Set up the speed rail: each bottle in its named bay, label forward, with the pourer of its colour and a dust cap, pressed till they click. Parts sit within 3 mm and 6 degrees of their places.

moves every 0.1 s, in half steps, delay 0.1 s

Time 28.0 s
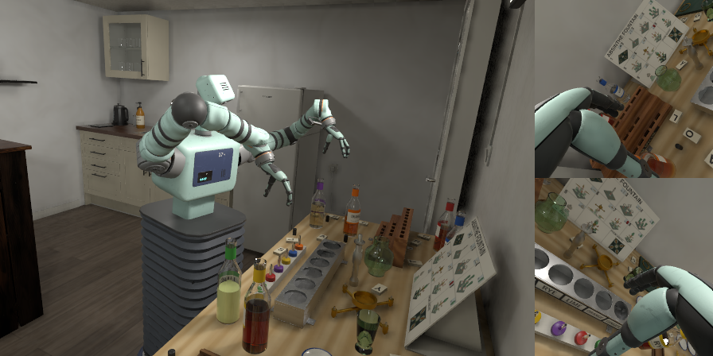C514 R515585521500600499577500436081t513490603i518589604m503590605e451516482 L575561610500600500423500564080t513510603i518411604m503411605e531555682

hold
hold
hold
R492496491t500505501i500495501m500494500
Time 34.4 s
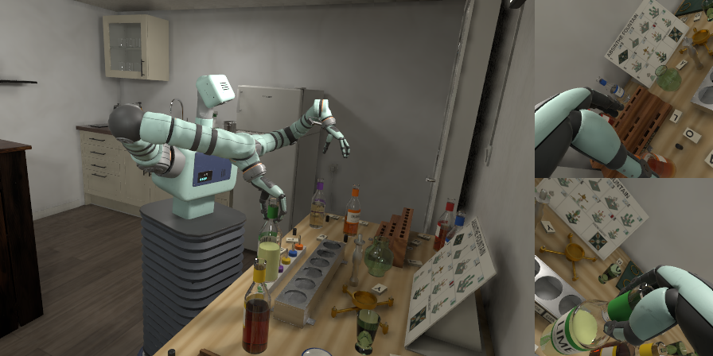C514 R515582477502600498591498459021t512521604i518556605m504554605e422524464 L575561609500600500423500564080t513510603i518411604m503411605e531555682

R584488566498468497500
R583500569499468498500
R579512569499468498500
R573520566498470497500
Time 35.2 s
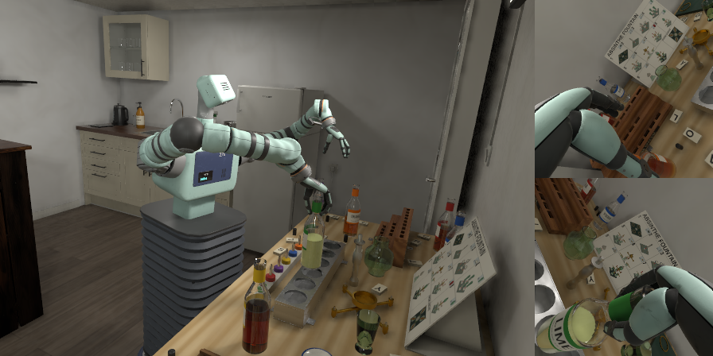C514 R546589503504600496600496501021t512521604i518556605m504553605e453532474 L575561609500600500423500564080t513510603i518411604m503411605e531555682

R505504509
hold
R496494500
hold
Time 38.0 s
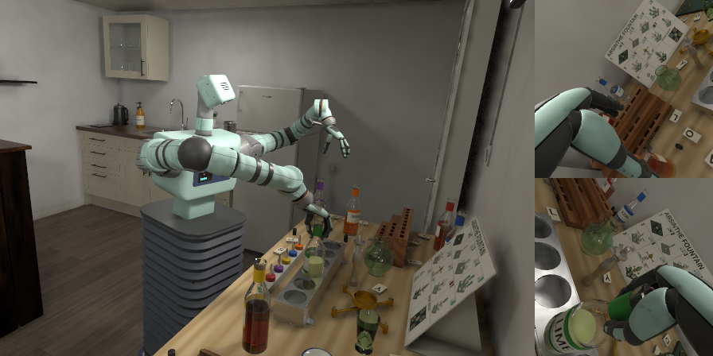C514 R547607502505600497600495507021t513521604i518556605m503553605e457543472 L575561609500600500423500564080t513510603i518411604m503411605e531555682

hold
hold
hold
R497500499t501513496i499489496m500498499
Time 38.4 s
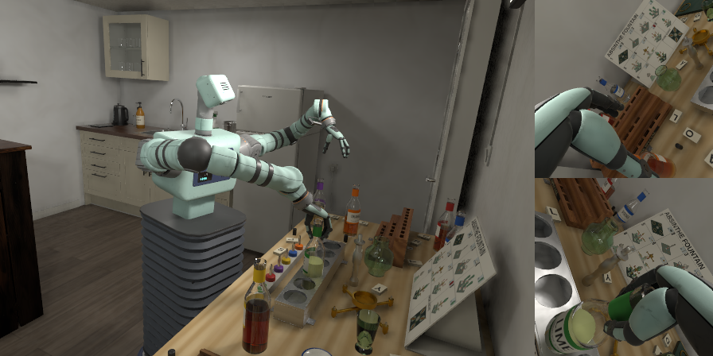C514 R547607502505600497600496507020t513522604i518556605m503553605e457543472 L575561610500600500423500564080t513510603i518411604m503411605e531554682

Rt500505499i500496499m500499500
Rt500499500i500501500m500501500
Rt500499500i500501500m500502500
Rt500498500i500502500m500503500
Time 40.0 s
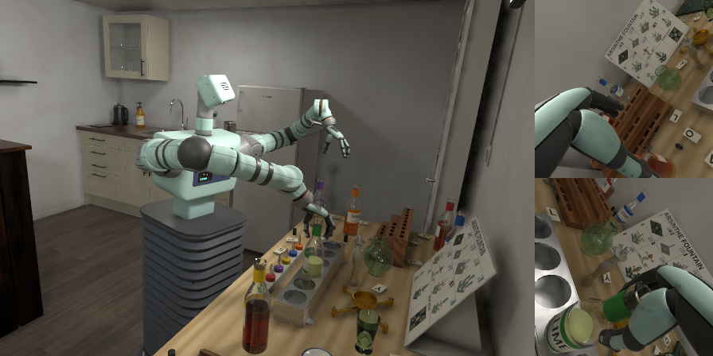C514 R547604502505600497600496507044t512511604i518568605m503568605e456541472 L575561609500600500423500564080t513510603i518411604m503411605e531554682

R497430499
R495430496500502500500
R490438487500508500500
R478450464500514500500
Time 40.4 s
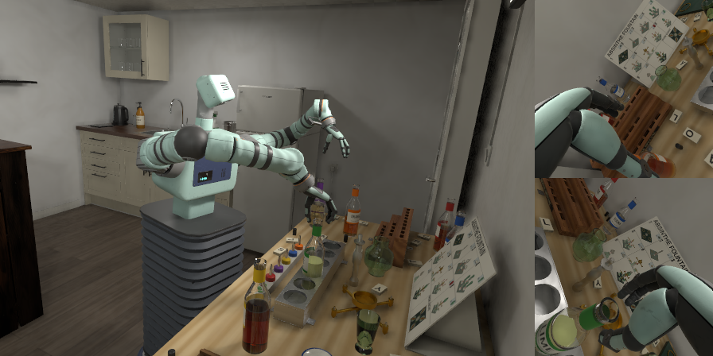C514 R546591501505600497600495505044t512511604i518568605m503568605e453534473 L575561610500600500423500564080t513510603i518411604m503411605e531554682

R466460439501518502500
R455470422503522501500
R449482412503524501500
R445490409501524502500
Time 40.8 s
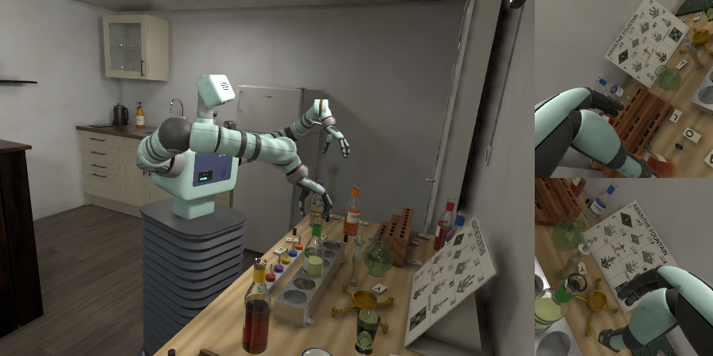C514 R538584485504600498599496489044t512511604i518568605m503568605e442530468 L575561609500600500423500564080t513510603i518411604m503411605e531554682

R442494411501526502500
R440496412501526502500
R438500413501524502500
R438502413501524502500
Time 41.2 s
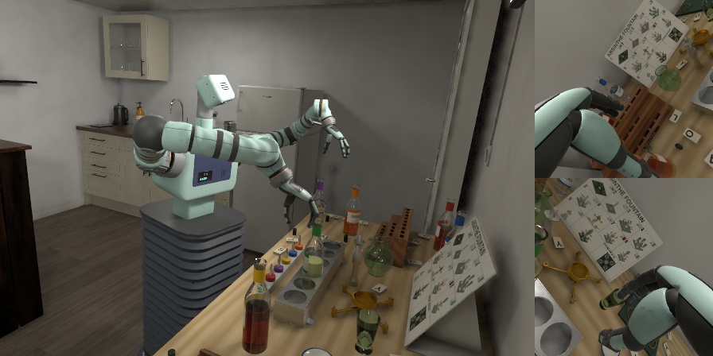C514 R525584466503600498595497470044t512511604i518568605m503568605e429530463 L575561610500600500423500564080t513510603i518411604m503411605e531555682

R437502414501526502500
R437502414501526502500
R438504416501524502500e457498495
R444504422499522503500e463500497
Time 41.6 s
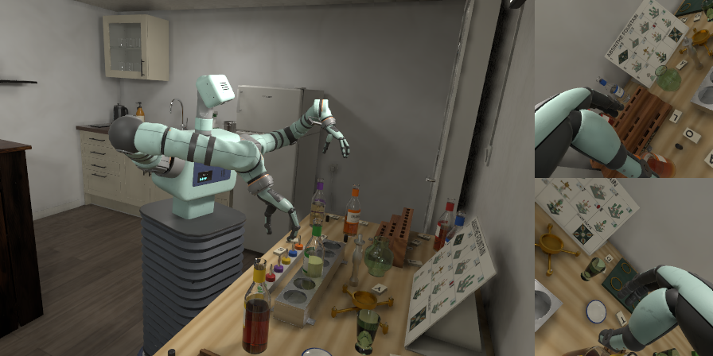C514 R512586447501600499588499452044t512511604i518568605m503568605e417531460 L575561609500600500423500564080t513510603i518411604m503411605e531555682

R451504431499520503500e472506496
R464504447501516502500
R476500468500510500500
R488498484
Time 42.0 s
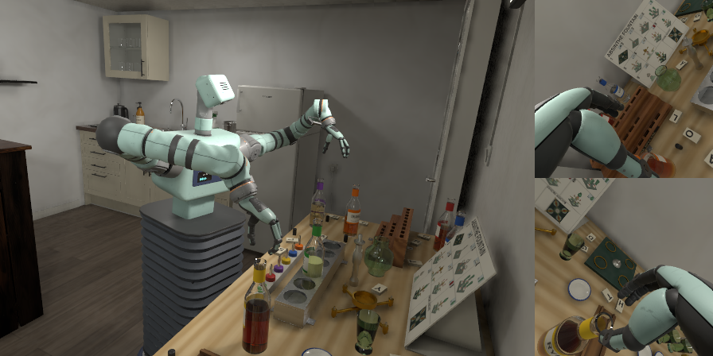C514 R504587435500600500582500442044t512511604i518568605m503568605e411532460 L575561609500600500423500564080t513510603i518411604m503411605e531554682

R495498496498502501500
hold
R499496503500500500500
hold
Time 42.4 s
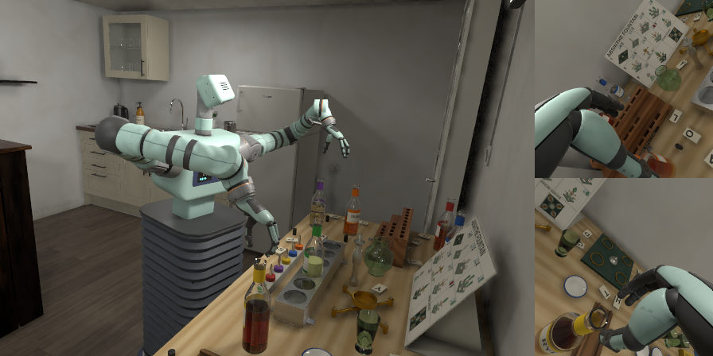C514 R503587434500600499581500442044t512511604i518568605m503568605e412532460 L575561609500600500423500564080t513510603i518411604m503411605e531554682

R498498501
R498506504
R499518505
R499534503502500499500
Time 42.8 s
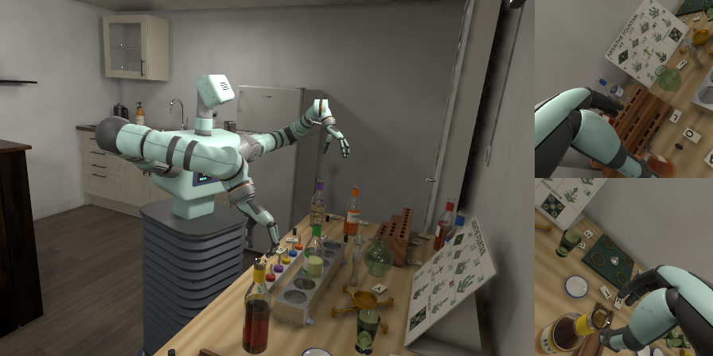C514 R503589435500600499581500442044t512511604i518568605m503568605e412533459 L575561609500600500423500564080t513510603i518411604m503411605e531554682

R499548503
R498556501
R497558499
R498552501
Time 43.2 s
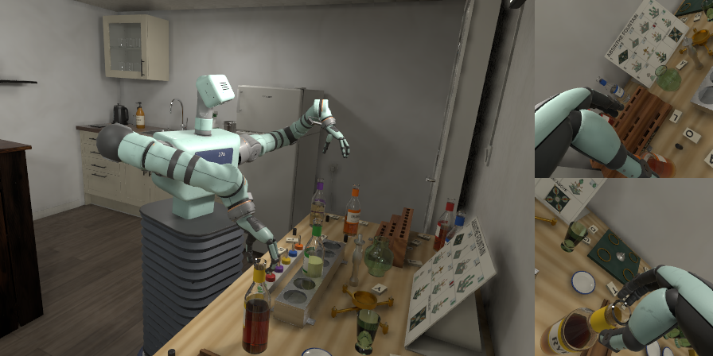C514 R504601435500600500581500442044t512511604i518568605m503568605e413538458 L575561609500600500423500564080t513510603i518411604m503411605e531554682

R497540502t500503500i500497500m500497500
R497528502t500506500i500495500m500495500
R498520501i500495500
Rt500505500i500495500m500495500
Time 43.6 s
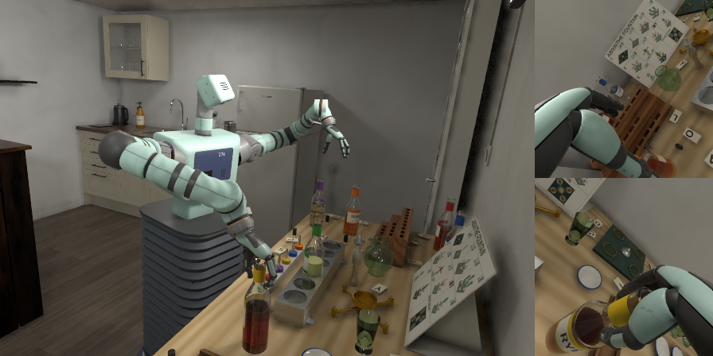C514 R504609435500600500581500442036t513515604i518564605m503564605e415541457 L575561609500600500423500564080t513510603i518411604m503411605e531555682

R497500499i500494500m500495500
Rt500503500i500494500
Rt500503500i500494500m500495500
Rt500503500i500499499m500496500
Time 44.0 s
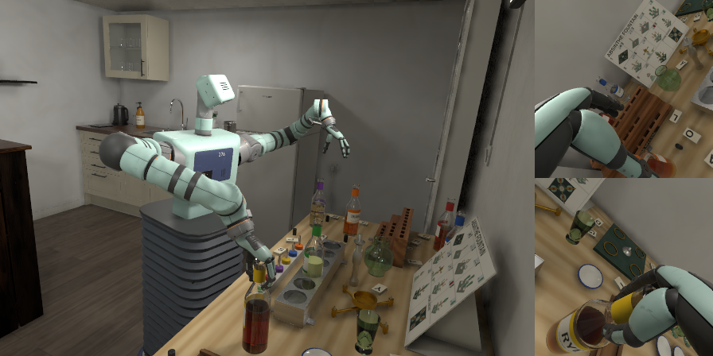C514 R504609435500600500581500442027t513518604i518558606m503558605e415541457 L575561609500600500423500564080t513510603i518411604m503411605e531554682

Rt500504500m500495500
R497498502t500499500i499498499m501500500
Rt501506499i499493499m500498499
Rt501514497i499488498m500496498
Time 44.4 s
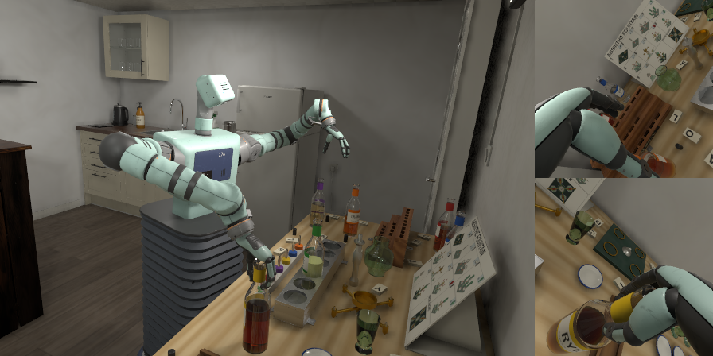C514 R504609435500600500581500442025t513519604i518557605m503557605e415541457 L575561609500600500423500564080t513510603i518411604m503411605e531554682

Rt501517496i500488497m500494498
Rt502519494i500487496
R497494499m501494498
R497490499t502518495
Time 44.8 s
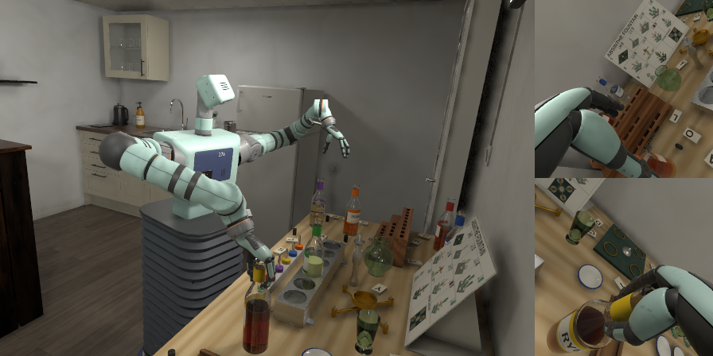C514 R504609435500600500581500442022t513521604i518556605m503556605e415541457 L575561609500600500423500564080t513510603i518411604m503411605e531555682

R498484501
R498478504
R496470512t502520494i498485495m500492497
R495460522500498500500
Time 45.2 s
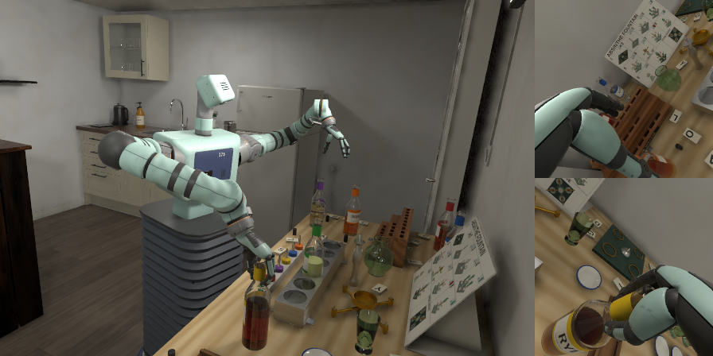C514 R504606436500600500581500442022t513521604i518556605m504555605e414539457 L575561609500600500423500564080t513510603i518411604m503411605e531555682

R494446536500496500500
R493438554500494500500
R495434569499494498500
R496432579499494498500
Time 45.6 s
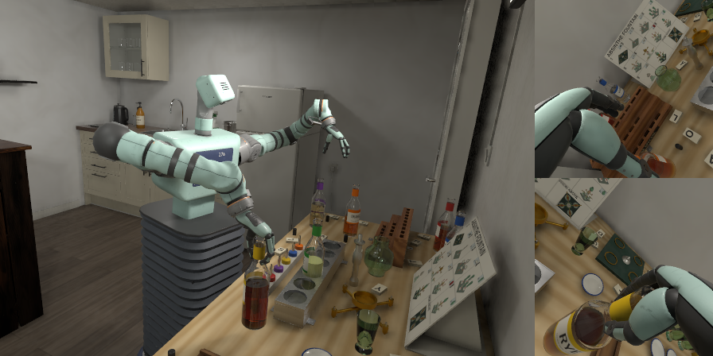C514 R503594446501600500583499445021t513521604i517555605m503555605e410534459 L575561609500600500423500564080t513510603i518411604m503411605e531555682

R501436586498494501500e502462515
R504440591500492500500e512462516
R508446595500492500500
R512450598500492500500
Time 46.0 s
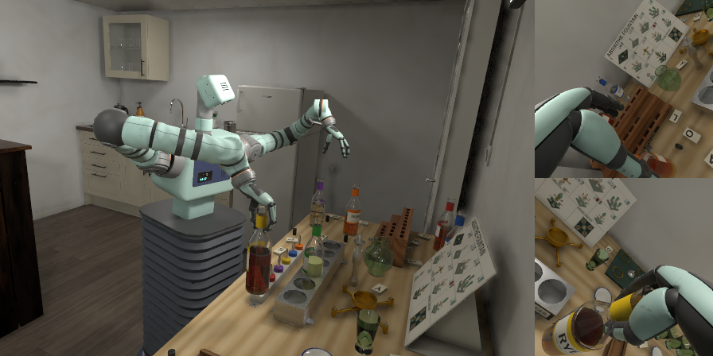C514 R504582466501600498586498449021t513521604i517555605m503555605e411526462 L575561609500600500423500564080t513510603i518411604m503411605e531554682

R517458597500494500500
R521462597500494500500
R527470598500492500500
R529476599499492498500
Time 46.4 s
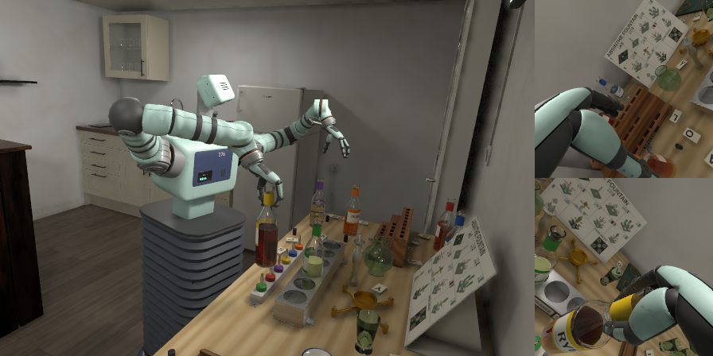C514 R509576487501600498589498454021t513521604i517555605m503555605e421519466 L575561609500600500423500564080t513510603i518411604m503411605e531554682

R533480597499494498500
R538486594500494500500
R544494593500492500500
R549500589499492498500
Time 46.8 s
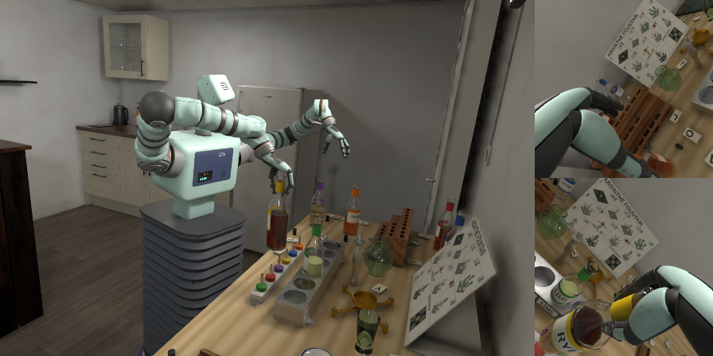C514 R518574508501600497591498458021t513521604i517555605m503555605e438515474 L575561609500600500423500564080t513510603i518411604m503411605e531554682

R557504583501492497500
R563512574501492497500
R570520558499494498500
R575526539499494498500
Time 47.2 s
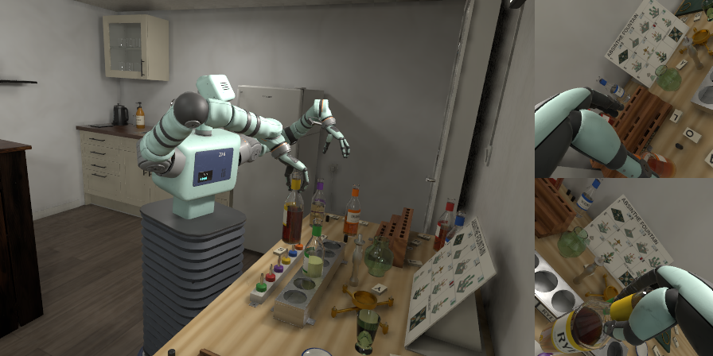C514 R533578524502600496593497463021t513521604i517555605m503555605e456517486 L575561610500600500423500564080t513510603i518411604m503411605e531554682

R575532516499494498500
R572534496501494497500
R563532481501494497500
R548526471498496497500
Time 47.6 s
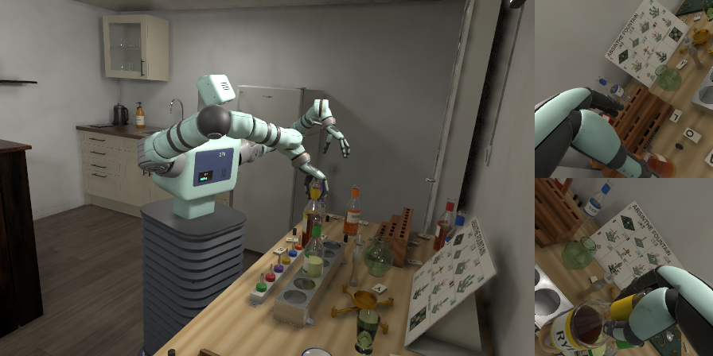C514 R549586525502600496594497467021t513521604i517555605m503554605e467526491 L575561609500600500423500564080t513510603i518411604m503411605e531554682

R532516471498496497500
R518506480t501521493i500486496m500494498
R507500489
hold
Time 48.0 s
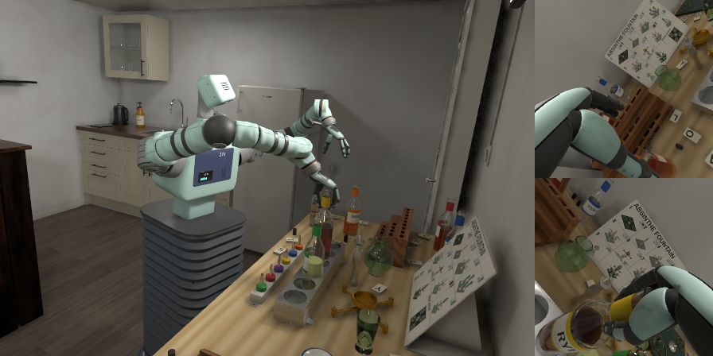C514 R555589521503600495595496469021t512521604i518555606m503555605e469530491 L575561609500600500423500564080t513510603i518411604m503411605e531554682

hold
hold
R496498500
R497500502
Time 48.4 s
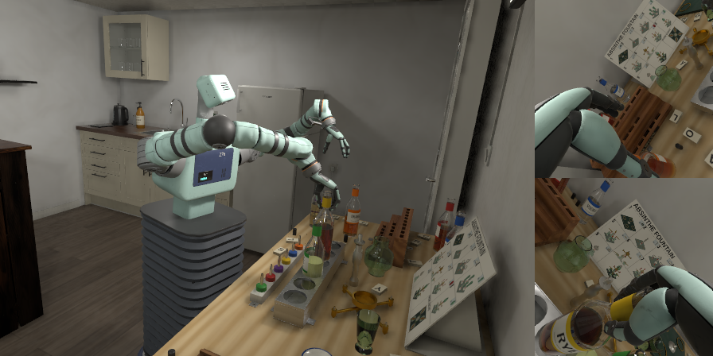C514 R555590521503600495595496469021t512522604i518555606m503555605e469530491 L575561609500600500423500564080t513510603i518411604m503411605e531554682

R496502505
R496502505
R497504502
R496504500
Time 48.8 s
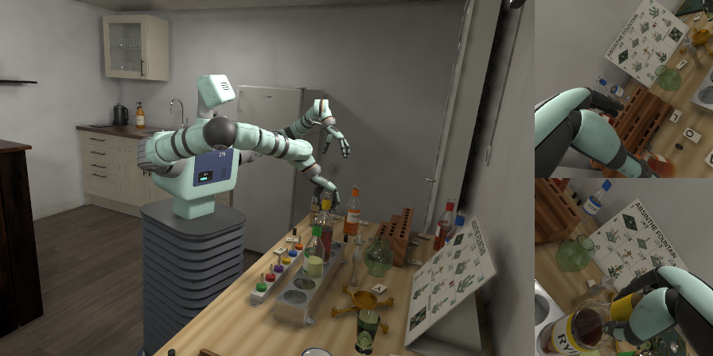C514 R555592522503600495595496469021t512522604i518555606m503555605e470531492 L575561609500600500423500564080t513510603i518411604m503411605e531554682

R496508500
R496514500
R497526499
R496536498
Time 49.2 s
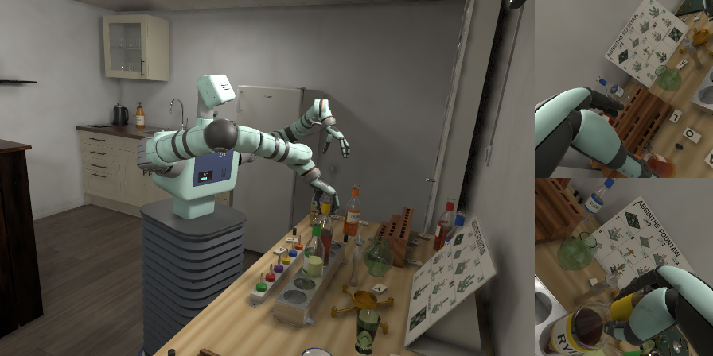C514 R555597522503600495595496469021t512522604i518555606m503555605e471534491 L575561609500600500423500564080t513510603i518411604m503411605e531554682

R496538498
R495534499502500499500
R495524499
R495514499
